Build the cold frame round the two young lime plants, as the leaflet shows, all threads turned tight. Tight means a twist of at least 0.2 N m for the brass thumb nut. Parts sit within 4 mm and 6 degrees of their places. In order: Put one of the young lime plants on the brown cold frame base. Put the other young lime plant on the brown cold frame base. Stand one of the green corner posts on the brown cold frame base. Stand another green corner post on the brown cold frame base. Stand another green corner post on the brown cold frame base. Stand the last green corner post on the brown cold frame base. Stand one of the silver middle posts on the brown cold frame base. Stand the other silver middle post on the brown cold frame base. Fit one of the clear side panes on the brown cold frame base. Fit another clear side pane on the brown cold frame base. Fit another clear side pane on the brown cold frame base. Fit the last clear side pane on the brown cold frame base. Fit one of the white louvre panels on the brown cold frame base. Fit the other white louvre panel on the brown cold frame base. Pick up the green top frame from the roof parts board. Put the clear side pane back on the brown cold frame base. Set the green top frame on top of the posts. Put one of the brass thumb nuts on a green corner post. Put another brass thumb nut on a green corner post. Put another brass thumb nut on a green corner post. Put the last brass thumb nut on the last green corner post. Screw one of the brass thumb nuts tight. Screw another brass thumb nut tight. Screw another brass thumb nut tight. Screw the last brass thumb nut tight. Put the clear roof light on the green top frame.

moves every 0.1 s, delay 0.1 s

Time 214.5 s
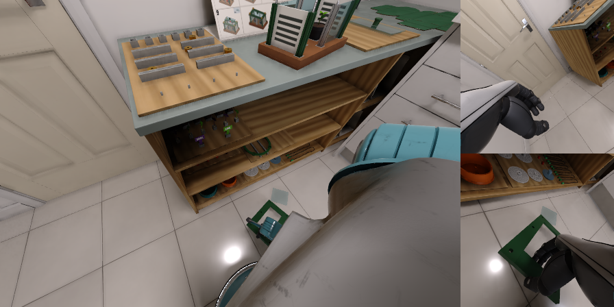C554 R537717282471591469563542566031t515523624i523569625m507569625e566605248 L390527175500600500549500413020t515470624i524435625m507435625e436523111 E453554

R500513500e497505516
R500517500e494506520
R500518500e490507519
R501519501
R500518501
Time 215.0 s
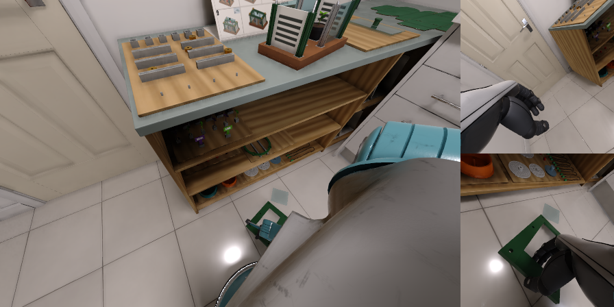C554 R537725282471591469563542566031t515523624i523569625m507569625e563607256 L390527175500600500549500413020t515470624i524435625m507435625e436523111 E453554

R500514500
R500510500
R500507500
R499505500
R500503500
